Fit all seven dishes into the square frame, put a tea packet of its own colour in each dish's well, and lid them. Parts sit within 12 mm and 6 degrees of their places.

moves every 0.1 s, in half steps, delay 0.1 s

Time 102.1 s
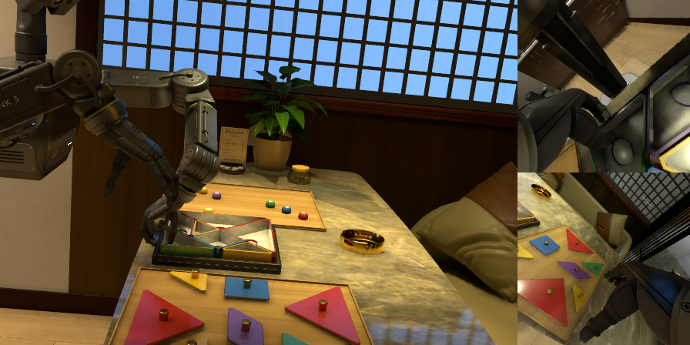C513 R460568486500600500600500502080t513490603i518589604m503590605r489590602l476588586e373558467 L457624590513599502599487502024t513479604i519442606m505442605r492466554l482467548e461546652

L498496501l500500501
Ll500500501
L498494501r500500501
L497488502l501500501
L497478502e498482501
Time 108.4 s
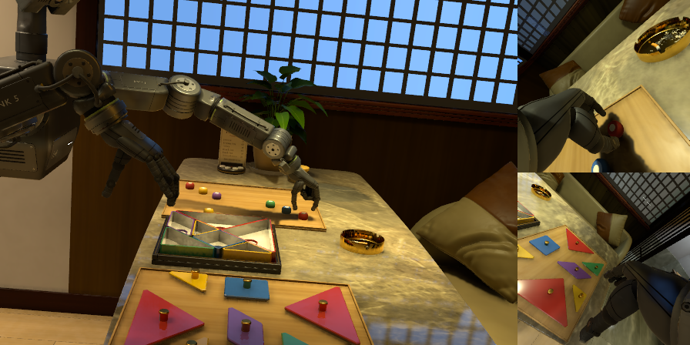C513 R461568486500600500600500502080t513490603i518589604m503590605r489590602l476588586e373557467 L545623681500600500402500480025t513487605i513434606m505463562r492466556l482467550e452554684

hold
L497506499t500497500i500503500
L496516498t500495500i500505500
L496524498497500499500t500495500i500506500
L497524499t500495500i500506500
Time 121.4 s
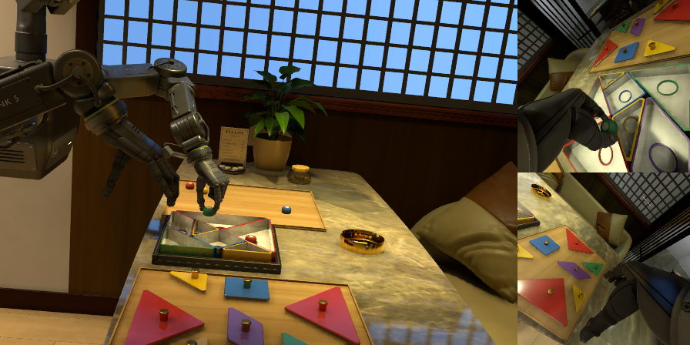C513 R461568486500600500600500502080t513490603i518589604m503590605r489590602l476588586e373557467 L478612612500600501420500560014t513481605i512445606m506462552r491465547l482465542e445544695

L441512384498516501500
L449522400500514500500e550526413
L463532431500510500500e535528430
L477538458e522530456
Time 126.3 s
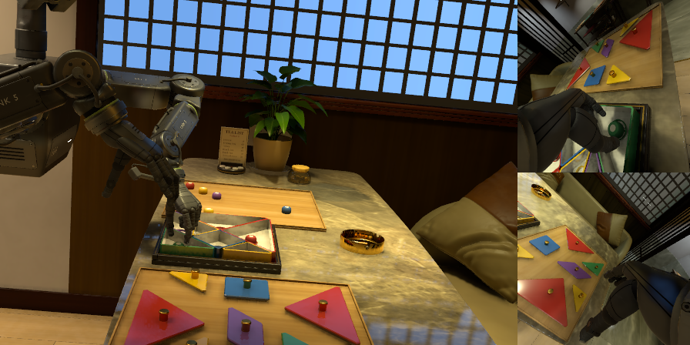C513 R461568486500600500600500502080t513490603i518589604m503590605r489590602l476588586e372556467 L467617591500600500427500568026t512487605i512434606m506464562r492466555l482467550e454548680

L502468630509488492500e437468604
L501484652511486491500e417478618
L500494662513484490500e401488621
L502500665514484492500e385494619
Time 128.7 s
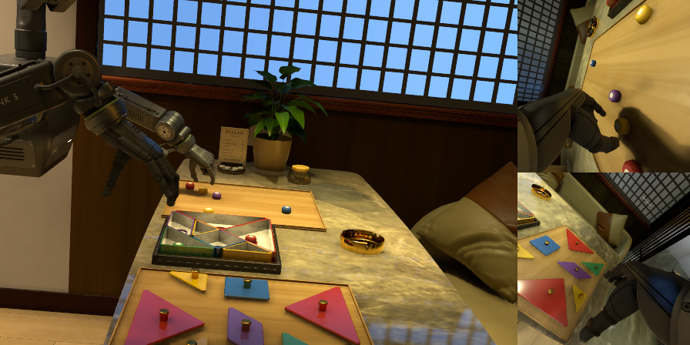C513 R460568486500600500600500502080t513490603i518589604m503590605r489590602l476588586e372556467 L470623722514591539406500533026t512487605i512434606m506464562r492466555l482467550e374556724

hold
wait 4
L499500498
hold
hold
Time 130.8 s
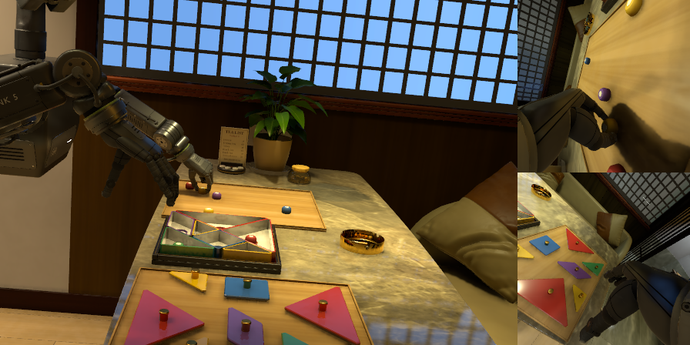C513 R460568486500600500600500502080t513490603i518589604m503590605r489590602l476588586e372556467 L470628722514590541405500532013t512480605i513445606m506463559r492466552l483467547e377554724

L497468499
L498450497t501493499i501508498m500500497r500500498l500500498
L501432486t500494499i500506498
L506422468500498500500m500500499r500499499l500499499
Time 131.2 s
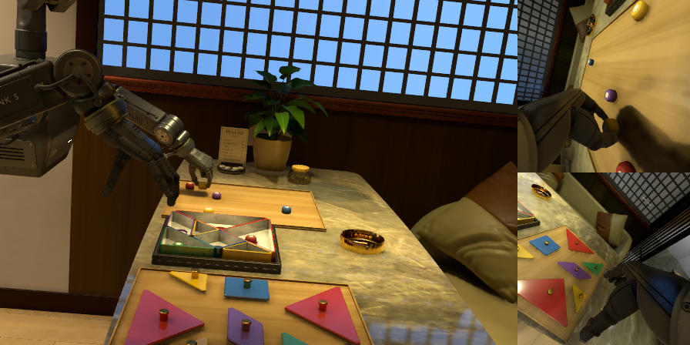C513 R460568487500600500600500502080t513490603i518589604m503590605r489590602l476588586e372556467 L470621721514590540405500532014t513481605i513445606m506463555r492466550l482467545e374554724

L518432430500494500500
L528452396500492500500m499500502l500499501
L536474370500490500500
L537486361500490500500
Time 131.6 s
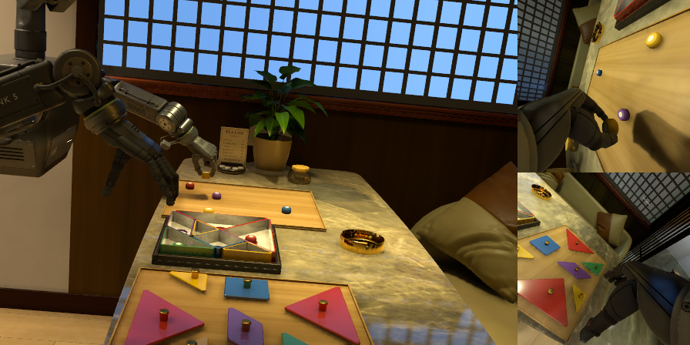C513 R460568486500600500600500502080t513490603i518589604m503590605r489590602l476588586e372556467 L474612706512591541404500528014t513481605i512445606m505463557r492466550l482466546e380553725

L537494356499490498500t500492498i501508498
L536498354499490498500t500491498m500499499l500500499
L536498354499490498500t501490498i502509498m500499498r500499499e657488465
L537498353500490500500t501490498i502511497r500499498l500500498e661480449
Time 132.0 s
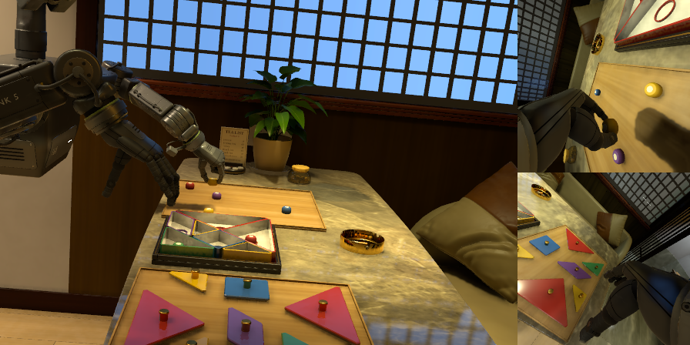C513 R461568486500600500600500502080t513490603i518589604m503590605r489590602l476588586e372556467 L480612682510591541403500522014t513481605i513445606m505463556r492465550l482466545e403551722

L536498354500490500500t501489498m500500498e662480432
L536498354500490500500r500499498e660474412
L536500354497490499500t501490498m500500498l500499499e656458387
L536500354497490499500e646438367
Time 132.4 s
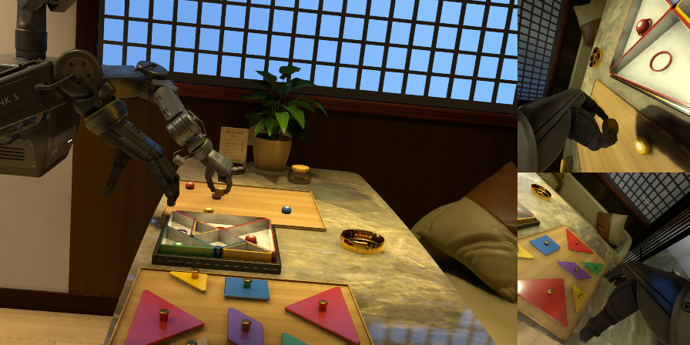C513 R461568486500600500600500502080t513490603i518589604m503590605r489590602l476588586e372556467 L487612658507591542401500516014t513481605i513445606m505463554r492464548l482465544e431547709

L537498356500490500500e631422346
L537496356500490500500e611416325
L537496356500490500500e588418310
L535496357499490498500e563422303
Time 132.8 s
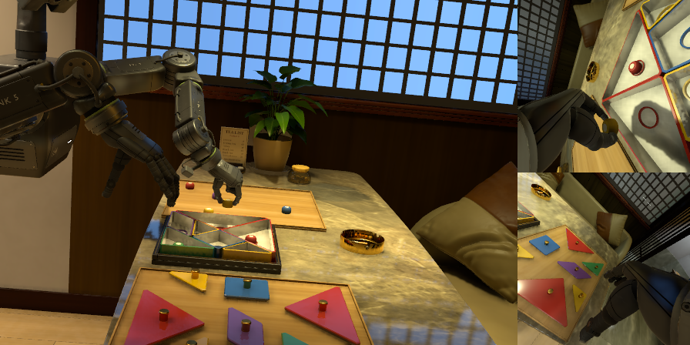C513 R461568486500600500600500502080t513490603i518589604m503590605r489590602l476588586e372556467 L494612633504591542401500510014t513481605i513445606m505463553r492464547l482465543e451533681

L535496357499490498500e543450312
L535498357499490498500e529488332
L536500354499490498500e520520352
L535504357499492498500e517554370
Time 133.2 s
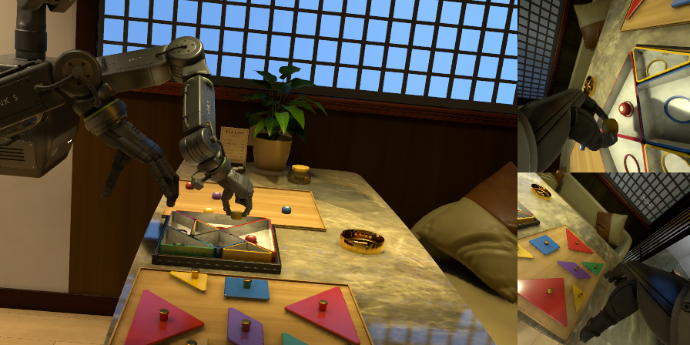C513 R460568486500600500600500502080t513490603i518589604m503590605r489590602l476588586e372556467 L500612609501590543400500503014t513481605i513445606m505463553r492464547l482465543e458528652

L531512371499492498500e513576394
L525522391498494501500e507584411
L515534425498496501500e503578432
L509542457e501564455
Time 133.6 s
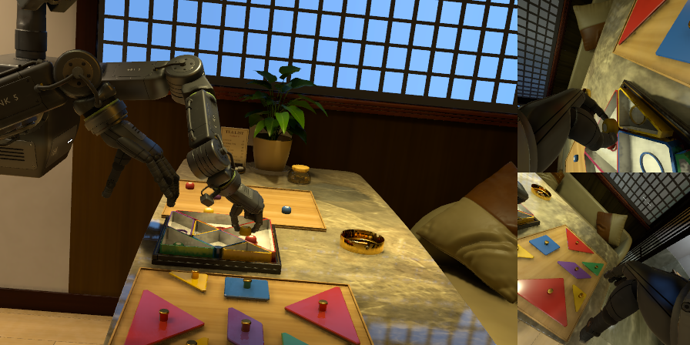C513 R461568486500600500600500502080t513490603i518589604m503590605r489590602l476588586e372556467 L505615589499590543400499499014t513481605i513445606m505463553r492464547l482465543e459541635

L503538482499500498500e500548481
L501530495
L500518500t502492498i501508498
Lt502494499i500506499m500500502r500501501l501501501
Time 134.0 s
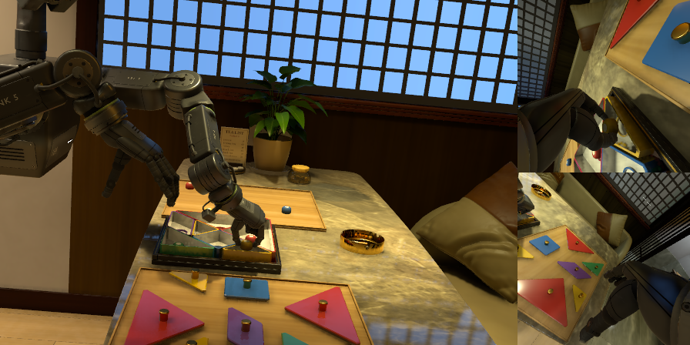C513 R461568486500600500600500502080t513490603i518589604m503590605r489590602l476588586e372556467 L506621586499591542400500498014t513481605i513445606m505463553r492464547l482465543e459547633

Lm500500503r500501502l501501502
Lt500494499
Lm500500502r500500502
hold
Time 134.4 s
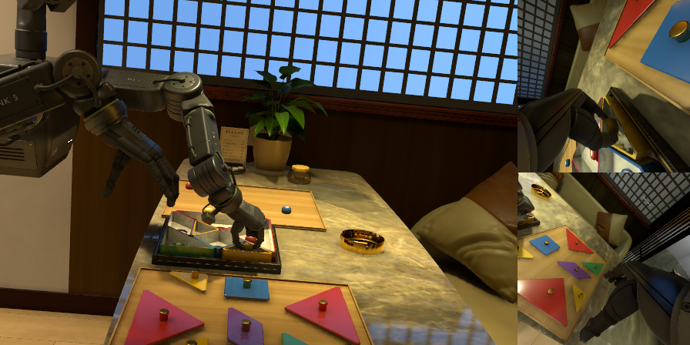C513 R460568486500600500600500502080t513490603i518589604m503590605r489590602l476588586e372556467 L506621586499591542400500499014t514481605i512445606m505463556r492465550l482466545e459547633

hold
hold
L498498504
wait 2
L497498502
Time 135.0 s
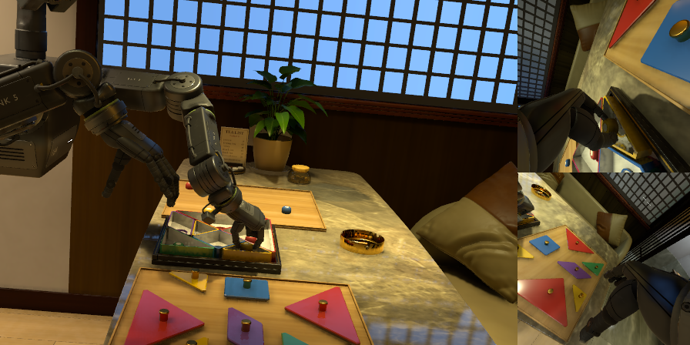C513 R461568486500600500600500502080t513490603i518589604m503590605r489590602l476588586e372556467 L506621587499591542400500499014t514481605i512445606m505463556r492465550l482466545e459547633

hold
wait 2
L501504502
L503512501
L503518501e501522495
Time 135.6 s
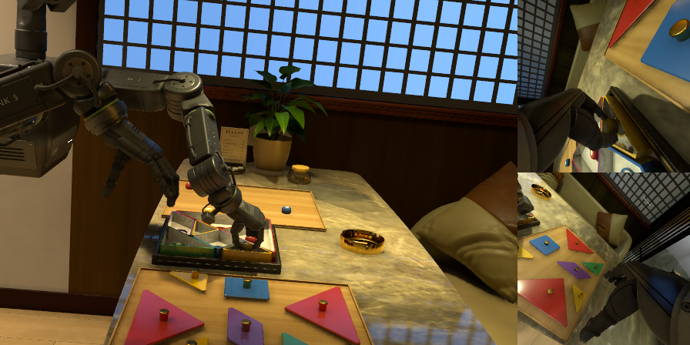C513 R460568486500600500600500502080t513490603i518589604m503590605r489590602l476588586e372556467 L506622587499591542400500499014t514481605i512445606m505463556r492465550l482466545e459548633

L501522502e499526498
L499520503t499494499m500500501l500500501e500528500
L499514503
hold
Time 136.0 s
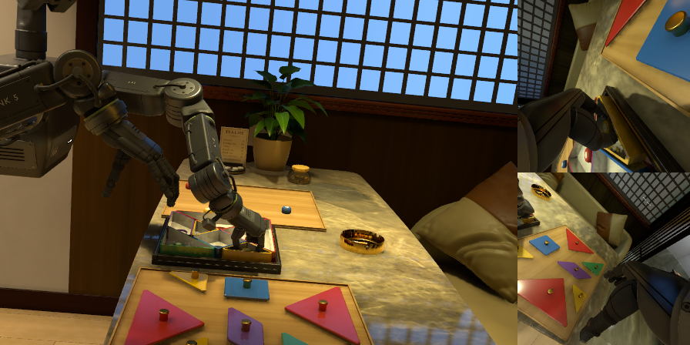C513 R461568486500600500600500502080t513490603i518589604m503590605r489590602l476588586e372556467 L506625587499591542400500498014t513481605i512445606m505463557r492465550l482466546e459552633

hold
hold
L497500502t500496500i501505499
Lt500499500i500502500
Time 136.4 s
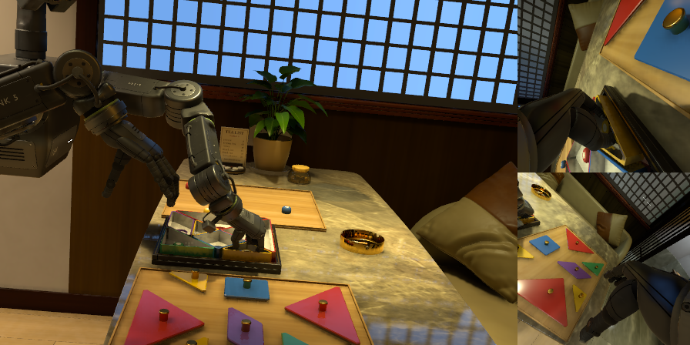C513 R460568486500600500600500502080t513490603i518589604m503590605r489590602l476588586e372556467 L506626587499591542400500499015t512481605i512445606m505463557r492465551l482466546e459552633

Lt500501500i500499500
L498498501i500499500
Lt500502500i500498500
Lt501503500i500498500
Lt501504500i500497500
Lt500501500i500496499m500500502r500500502l500500501
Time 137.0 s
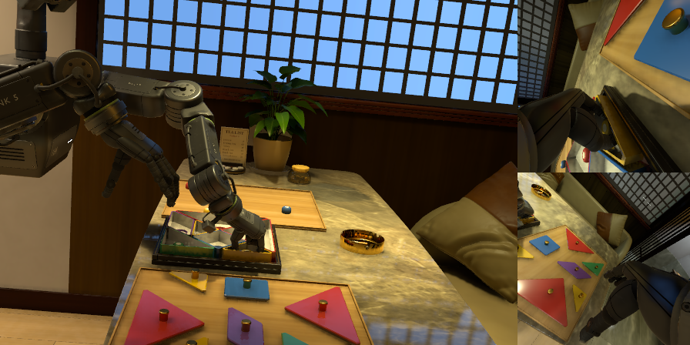C513 R461568486500600500600500502080t513490603i518589604m503590605r489590602l476588586e372556467 L506626587499591542400500499020t513485605i513441606m505463557r492465551l482466546e459552633

Lt500498500m500501503l500501502
Lt500497500i500499500m500501503l500501502
Lm500500503r500500502l500501502
Li500501500l500501502
L498494504l500500501
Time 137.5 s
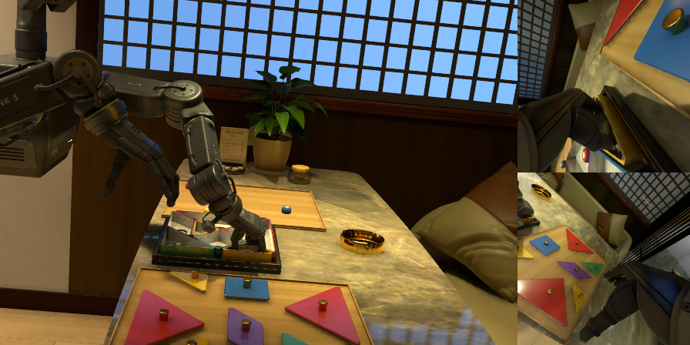C513 R461568486500600500600500502080t513490603i518589604m503590605r489590602l476588586e372556467 L506626587499591542400500499019t513483605i513439606m505464561r492465554l482467549e459552633

L498488504m500500501r500501501l501500501
L499480503e501482497
L498468501e499468494
L498458501r500501501e499460494
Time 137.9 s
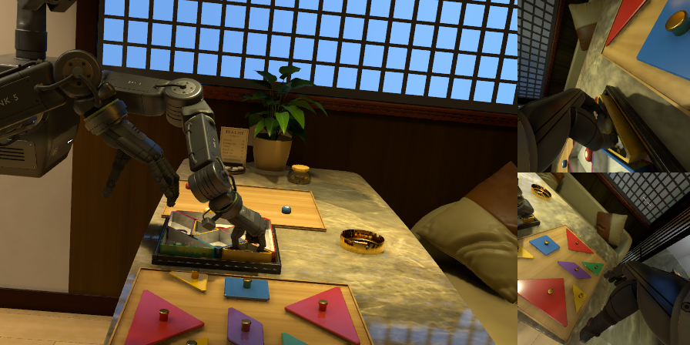C513 R461568486500600500600500502080t513490603i518589604m503590605r489590602l476588586e372556467 L506623587500591542400500499018t513483605i513439606m505464562r492466555l483467550e459549633

L498454501e498460497
L497458502
L497472502
hold
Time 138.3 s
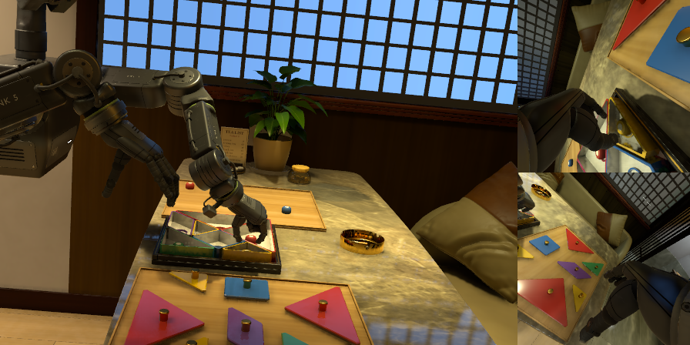C513 R460568486500600500600500502080t513490603i518589604m503590605r489590602l476588586e372556467 L506616587500591542400500499018t513483605i513439606m505464562r492466555l483467550e459543633

hold
hold
L497488507t500502500i500498500
L494478518t500504500i500495500
L488470538497500499500e502466538
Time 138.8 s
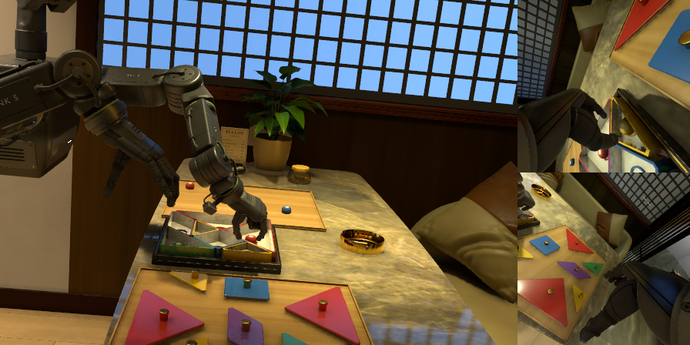C513 R461568486500600500600500502080t513490603i518589604m503590605r489590602l476588586e372556467 L506615587499591542400500499020t513483605i513438606m505464562r492466555l483467550e459542634

L480470564495500499500e500446558
L470476593493500500500e493422572
L461482617491498501500e485416591
L455490637489498502500e478426614
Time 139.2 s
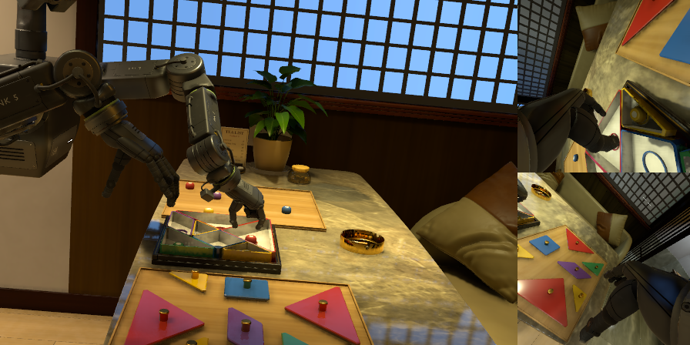C513 R461568486500600500600500502080t513490603i518589604m503590605r489590602l476588586e372556467 L503611598501592539400501499025t513486605i513434606m505464562r492466555l483467550e458531646

L451496651487498501500e473450636
L448500658487498501500e462468654
L446500662487498501500e449488667
L446500662487498501500e432498670
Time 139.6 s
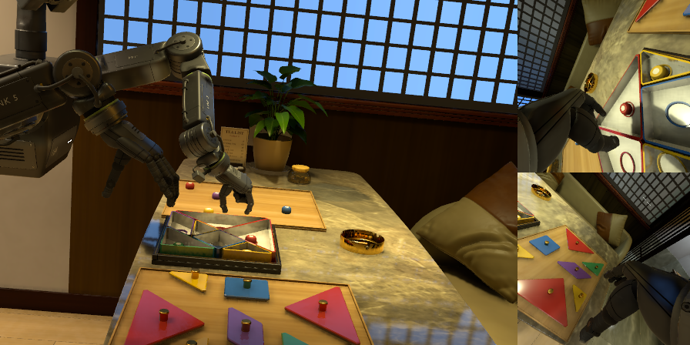C513 R461568486500600500600500502080t513490603i518589604m503590605r489590602l476588586e372556467 L495610622501595532400501498025t513486605i513434606m505464562r492466555l483467550e452524671

L445502660487498501500e413518677
L446502657487500501500e387552688
L446502657487500501500e358586687
L447502659487500501500e327608673
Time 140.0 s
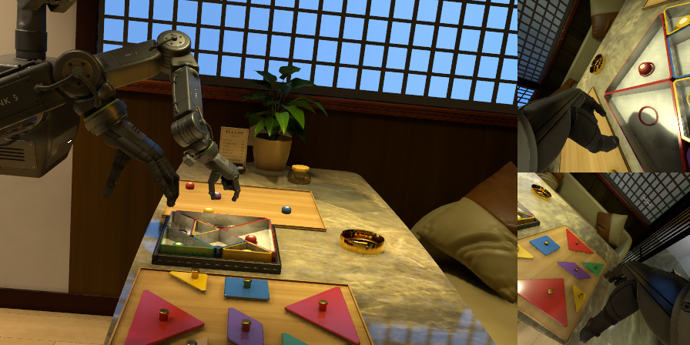C513 R460568486500600500600500502080t513490603i518589604m503590605r489590602l476588586e372556467 L486610648500597524400501498025t513486605i513434606m505464562r492466555l483467550e435530702

L448504660488498500500e306614643
L448502660488498500500e298606606
L447502663490498499500
L447502663490498499500
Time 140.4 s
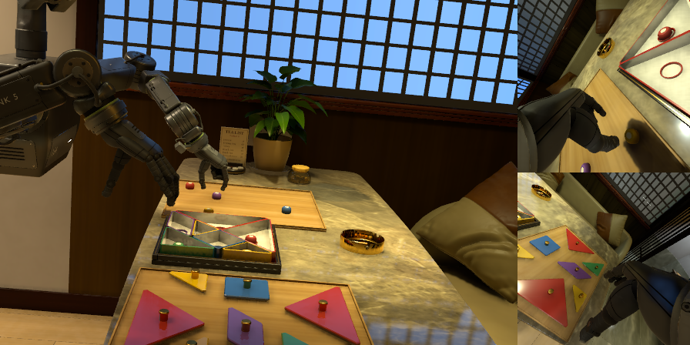C513 R460568486500600500600500502080t513490603i518589604m503590605r489590602l476588586e372556467 L478611674500599516400500498025t513486605i513434606m505464562r492466555l483467550e402548723

L447500663488498500500
L448502660488498500500e347546499
L448502660488498500500e372540489
L448504658487500498500e396532483
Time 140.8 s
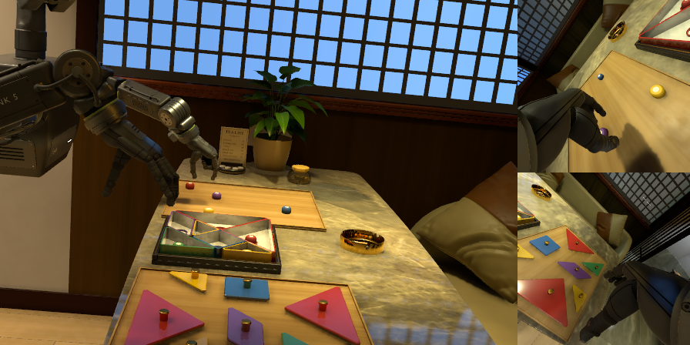C513 R460568486500600500600500502080t513490603i518589604m503590605r489590602l476588586e372556467 L469611701499600509400500497025t513486605i513434606m505464562r492466555l483467550e374556724

L448508653487500498500e424524483
L455518637490500499500
L462534614493500500500
L474546577496500500500
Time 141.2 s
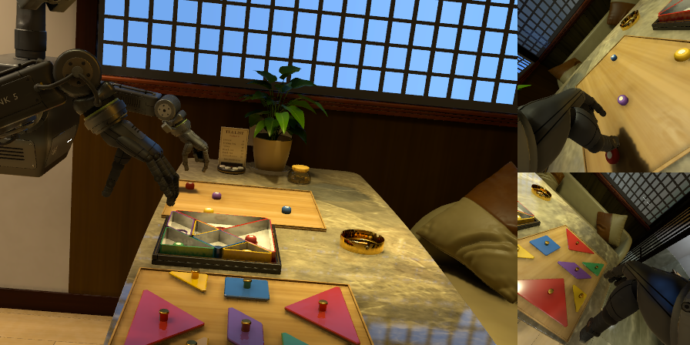C513 R460568486500600500600500502080t513490603i518589604m503590605r489590602l476588586e372556467 L461613726500600501400500497025t513486605i513434606m505464562r492466555l483467550e364559722

L485554542
L493546516
L498534504
L500518500
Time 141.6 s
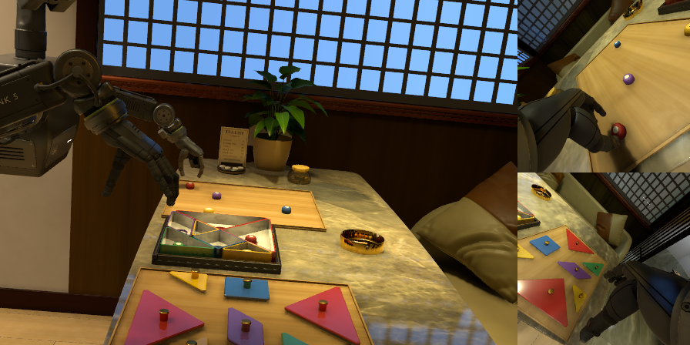C513 R460568487500600500600500502080t513490603i518589604m503590605r489590602l476588586e372556467 L459622733500600500400500497025t513486605i513434606m505464562r492466555l483467550e365559722

L500508500
hold
hold
hold
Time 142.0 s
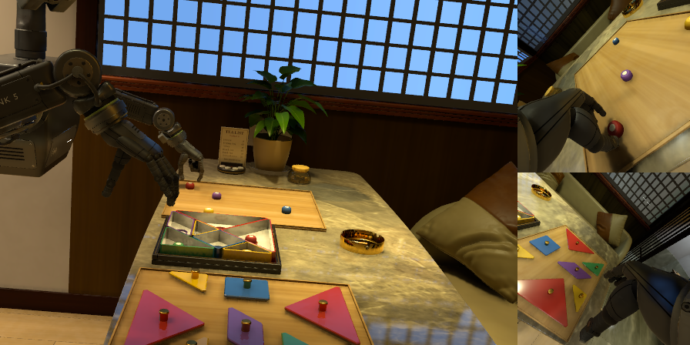C513 R460568486500600500600500502080t513490603i518589604m503590605r489590602l476588586e372556467 L459623733500600500400500497025t513486605i513434606m505464562r492466555l483467550e365559722

hold
hold
L501500497
hold
hold
L499498498
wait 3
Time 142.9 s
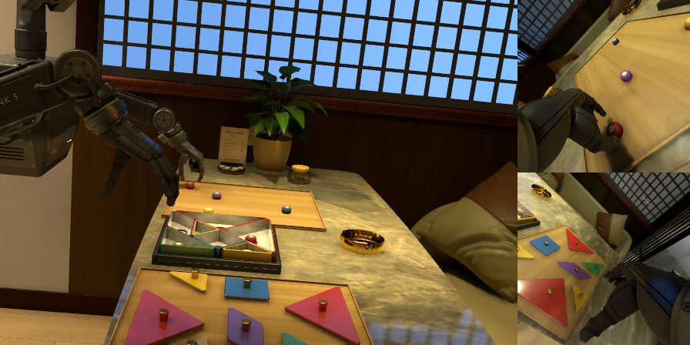C513 R460568486500600500600500502080t513490603i518589604m503590605r489590602l476588586e372556467 L459623733500600500400500497025t513486605i513434606m505464562r492466555l483467550e366558722

L497508499t500493500i500506500
L496518500499500498500e499510498
L496524500t500494500i500506500e502510499
L497524502t500495500i500506500e503502501
L498520501t500495500i500506500e505500501
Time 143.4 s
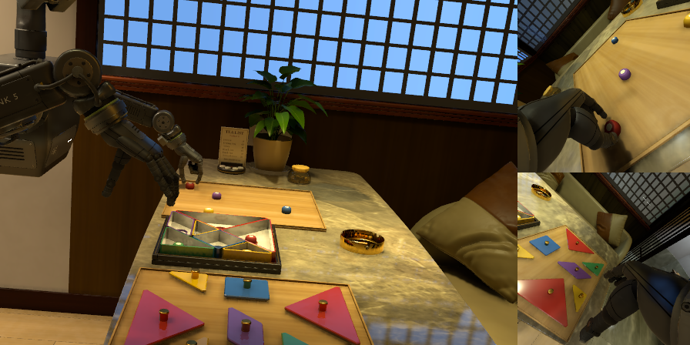C513 R460568486500600500600500502080t513490603i518589604m503590605r489590602l476588586e372556467 L459626733500600500400500497015t513479605i513441606m505464562r492466555l483467550e366559722

L500514500t499495500i500507500
L500508500t500496499i501506499
Lt500492497i501510497m500500498r500500498l500500498
Lt501489497i502510497m500500497
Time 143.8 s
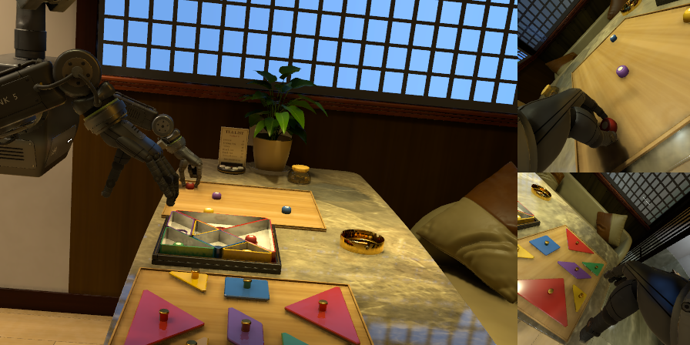C513 R460568486500600500600500502080t513490603i518589604m503590605r489590602l476588586e372556467 L459628733501600500400501497013t513479605i513443606m505464562r492467555l483467550e367559722

Li501510497r500500497
L497496499t500490498m500500497l501500498
L497486499r500500498
L498470501
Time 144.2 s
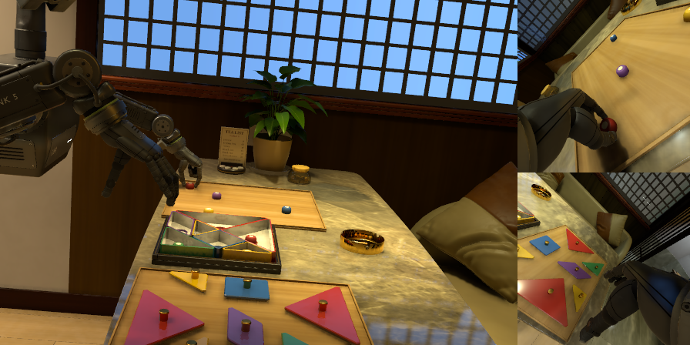C513 R460568486500600500600500502080t513490603i518589604m503590605r489590602l476588586e372556467 L458628733500600500400500497013t513479605i512443606m505463558r492467552l483467547e366559722

L499452498t501490498m500500497r500500498l500500498
L503436489
L505426474r499500498l500500498
L517434440m500500498r499500498e497500499
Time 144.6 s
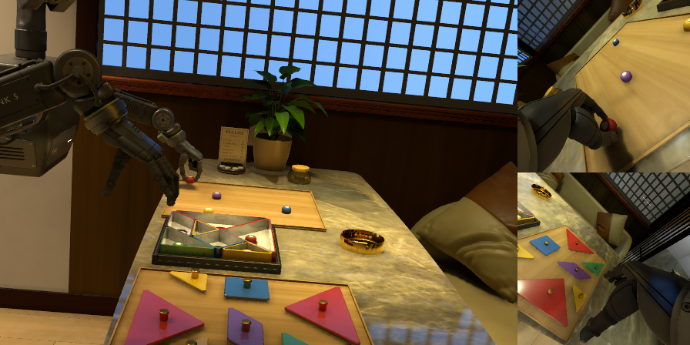C513 R460568487500600500600500502080t513490603i518589604m503590605r489590602l476588586e372556467 L459620732501600500400501497013t513479605i512444605m506463555r492467550l483467545e364559722

L527452406
L535472380
L538488369m500499499r500499499l500499499
L537496368500500500500
